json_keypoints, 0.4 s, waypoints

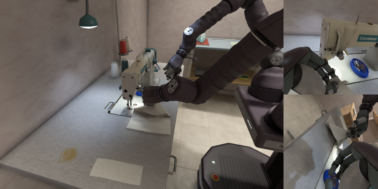R 602 -97 847, 50 0 -86, 0 100 0, 0, tips 17 30 122, 17 53 123, 7 35 80, -9 33 70, -22 32 62. L 626 157 863, 3 -70 -71, -100 -3 -2, 0, tips 16 -41 138, 21 -53 142, 3 -47 139, -13 -44 136, -27 -47 121. Camera 510 798 1261, 23 -83 -51, -96 -27 0
{"right": {"points": [541.4, -97.4, 950.6, 601.7, -107.4, 846.8, 601.8, -87.4, 846.9], "thumb": [16.7, 30.4, 121.7], "index": [17.2, 53.3, 122.8], "middle": [7.0, 34.8, 79.9], "ring": [-8.9, 32.5, 69.8], "little": [-22.5, 31.7, 62.4]}, "left": {"points": [622.7, 241.1, 948.6, 616.5, 156.5, 863.1, 636.5, 157.1, 863.5], "thumb": [16.1, -41.4, 138.0], "index": [21.2, -53.2, 141.7], "middle": [3.5, -47.1, 139.0], "ring": [-12.7, -44.3, 136.1], "little": [-27.1, -46.8, 120.9]}}

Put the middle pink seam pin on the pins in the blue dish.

{"right": {"points": [539.5, -109.6, 950.4, 599.7, -119.8, 846.6, 599.8, -99.5, 846.7], "thumb": [16.7, 30.2, 121.8], "index": [17.2, 53.2, 122.8], "middle": [6.9, 35.1, 79.6], "ring": [-9.5, 32.5, 69.1]}, "left": {"points": [629.5, 135.8, 929.5, 621.7, 96.8, 815.8, 641.7, 97.2, 816.1], "thumb": [18.4, -66.0, 126.6], "index": [18.8, -32.6, 132.4], "middle": [4.2, -41.3, 136.1], "ring": [-12.7, -44.7, 136.1]}}
